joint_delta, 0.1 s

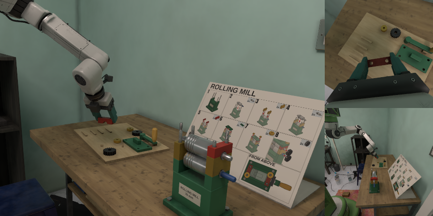R joints 8 96 125 107 -42 -54 76, 681 -377 105, 44 -36 -82, -61 -79 2, 61. Torso joints 501. Base. Camera -355 -210 393, 91 -35 -23, -35 -94 4

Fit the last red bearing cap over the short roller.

R495534448556443480463490 B500500500
